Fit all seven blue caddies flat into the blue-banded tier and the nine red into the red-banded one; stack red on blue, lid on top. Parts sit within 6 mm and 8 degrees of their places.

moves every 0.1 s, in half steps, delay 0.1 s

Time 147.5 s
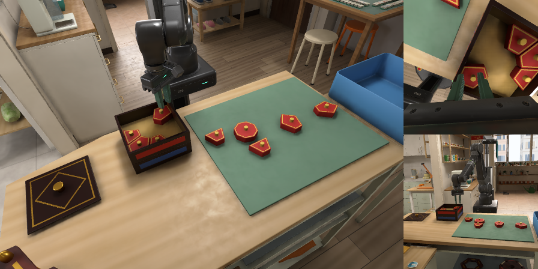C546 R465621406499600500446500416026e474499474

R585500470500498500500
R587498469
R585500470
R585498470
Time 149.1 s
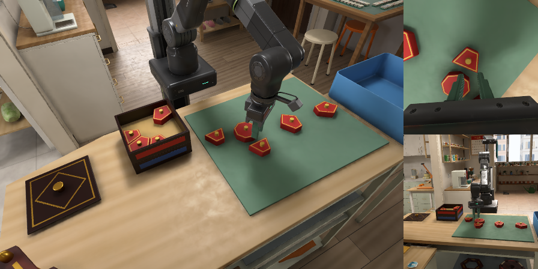C546 R541634378499600501448500414026e512522448

R518516496
R507504499
hold
hold
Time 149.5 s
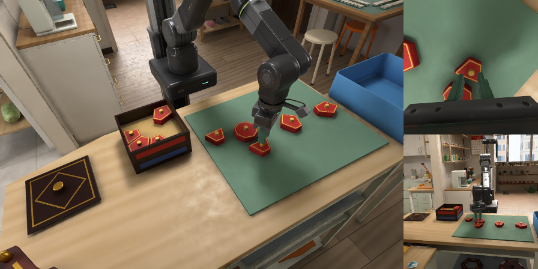C546 R543636377500600500448500414026e514524447

hold
hold
hold
R496498501
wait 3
R499506501
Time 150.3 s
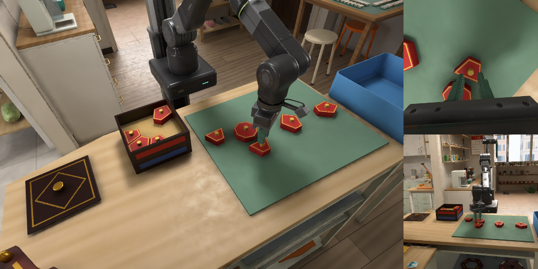C546 R543636377500600500448500414026e514524447

R499514501
R499526501
R500532503499500499500
R500526503
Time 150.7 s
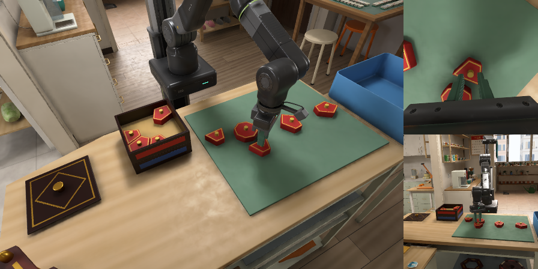C546 R543640377500600500448500414026e515526445

R499514501
hold
hold
hold
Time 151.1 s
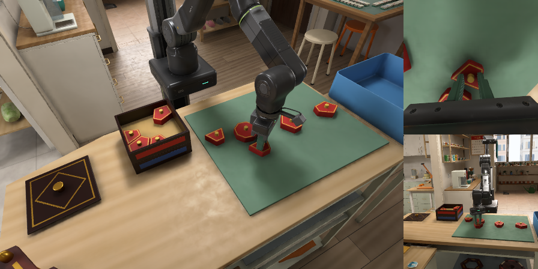C546 R543643377500600500448500414026e516527445

R500498500500500500474
hold
hold
hold
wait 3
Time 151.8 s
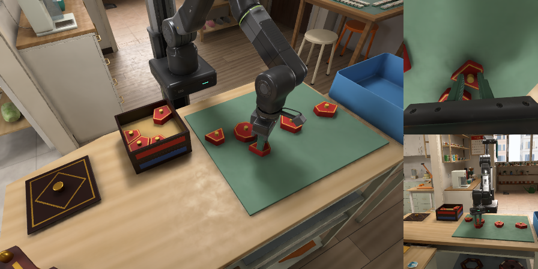C546 R543643377500600500448500414022e516527445

hold
hold
hold
R499492501
R499484501
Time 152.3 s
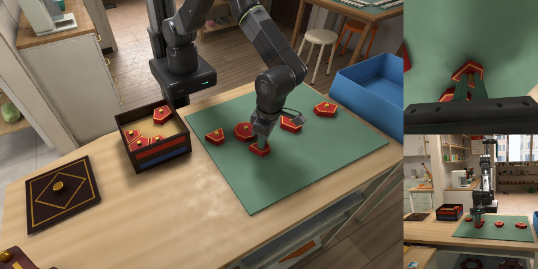C546 R543643377500600500448500414012e516527445

R499464501
R500440503
R493424504500502500500
R483420505500508500500
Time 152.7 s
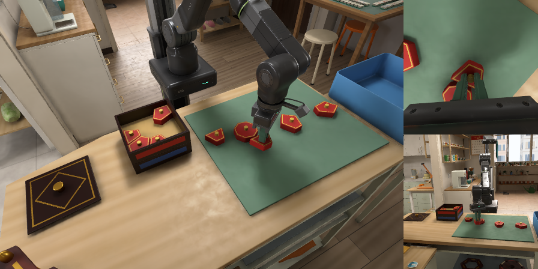C546 R543631378500600500448500415012e513521449

R462422509500522500500
R435428519500540500500
R413442526500552500500
R404462527500558500500
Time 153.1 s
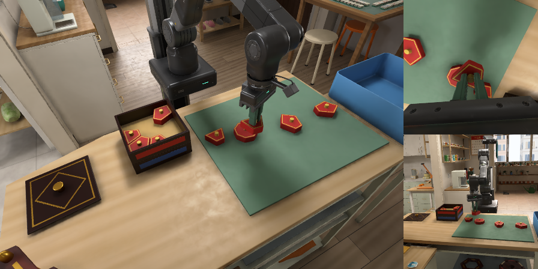C546 R532617380500600500430500428012e505514455

R401482527501560501500
R401494527501560501500
R401498527500560500500
R399498528500560500500
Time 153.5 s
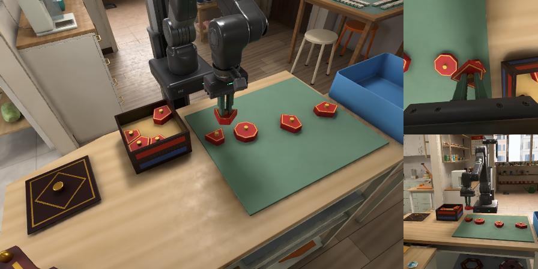C546 R508614387500600500404500472012e491505463

R399498528500560500500
R401498527501560501500
R401500527501560501500
R402504529499558501500
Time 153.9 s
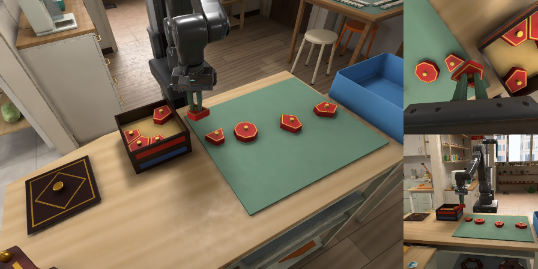C546 R486614392501600500402500518012e482502468

R409508527499554501500
R425516523501546501500
R447516515501532501500
R470510510500518500500
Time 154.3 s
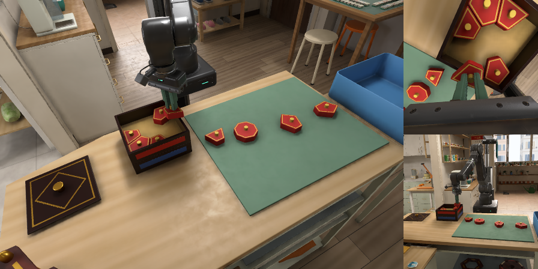C546 R469617397500600500414500551012e476501469

R484504507499510501500
hold
R499498501500500500500
R501498501
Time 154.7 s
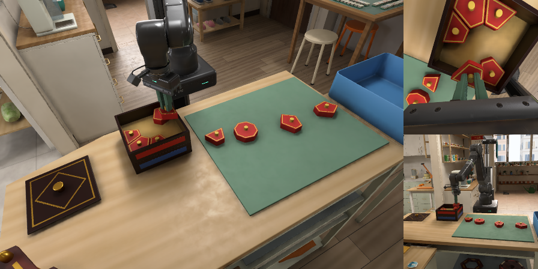C546 R467618397500600500416500554012e475501469

hold
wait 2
R501498501
R503498503
hold
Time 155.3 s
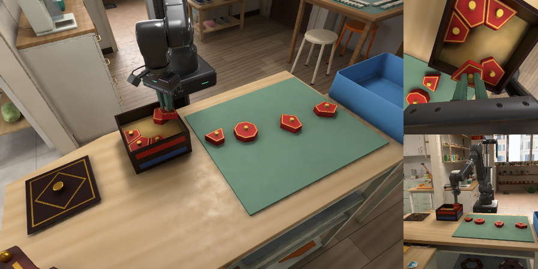C546 R467618397500600500416500554012e475501469

R501500501
hold
hold
R499508501
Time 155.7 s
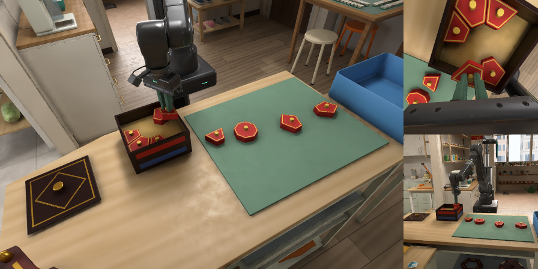C546 R467618397500600500416500554012e475501469

R499518501
R499526501
R500530503
R501532504
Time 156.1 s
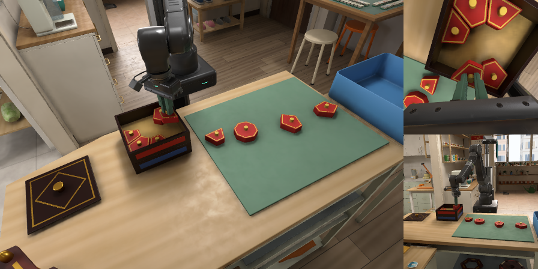C546 R467624397500600500416500554012e476502465

R501530504
R500528506
R500524506
R500516506
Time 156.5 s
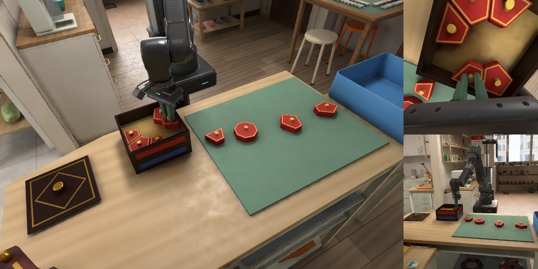C546 R467630398500600500416500554012e476504461

R501510504
hold
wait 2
R500500500500500500513
hold
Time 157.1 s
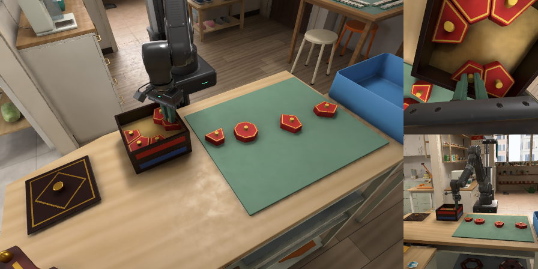C546 R467631398500600500416500554012e476505460

hold
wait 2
R500498503
R500494503
R500486503
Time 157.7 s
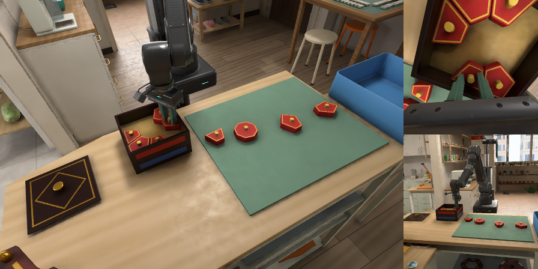C546 R467632398500600500416500554025e476505460

R501470501
R501454501
R504454501500498500500
R514468500500494500500
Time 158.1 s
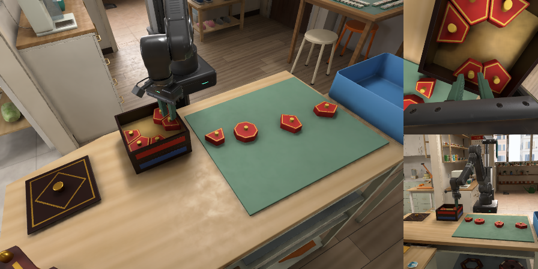C546 R467624398500600500416500554025e476502466

R534484495500486500500
R560494489500476500500
R579502487500468500500
R589510486500464500500
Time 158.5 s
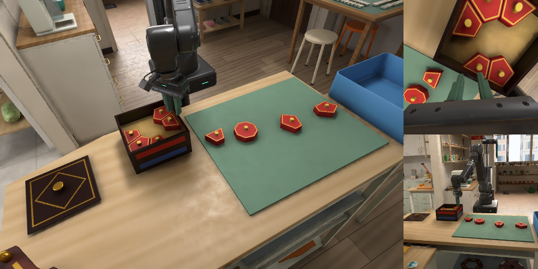C546 R477621396500600500409500542025e480502466

R591524484500462500500
R591544484499462499500
R584552485499466499500
R568548490500472500500
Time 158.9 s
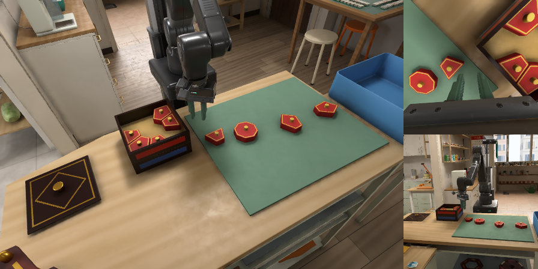C546 R497628392500600500401500515025e491507459

R548536492499480499500
R527520496499488499500
R511508500500494500500
R504502501
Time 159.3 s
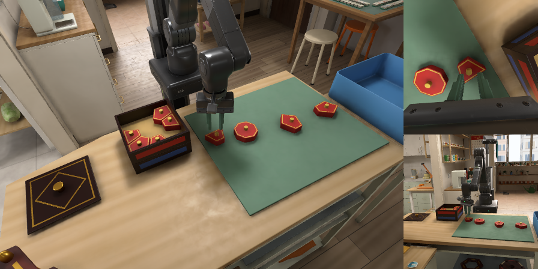C546 R506635391499600500400499501025e495511455

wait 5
R499500501
hold
R499498501
R499498501
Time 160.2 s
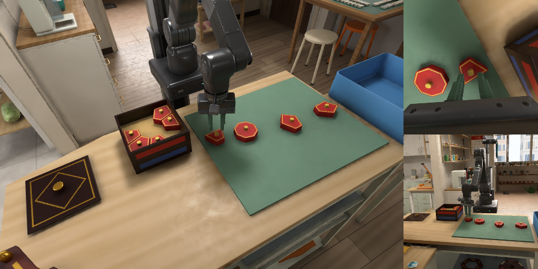C546 R507636391499600500400499501025e496511455

hold
R499500501
R499506501
R499514501
R500524503
R500532503499498499500
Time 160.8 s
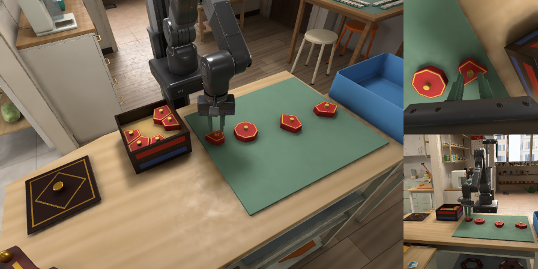C546 R506639390499600500400499501025e496512453

R500526503
R499514501
R499504501
hold
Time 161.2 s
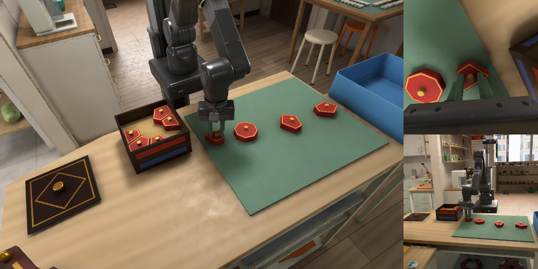C546 R506643391500600500400500500025e497514450

hold
R501498501500500500475
hold
hold
hold
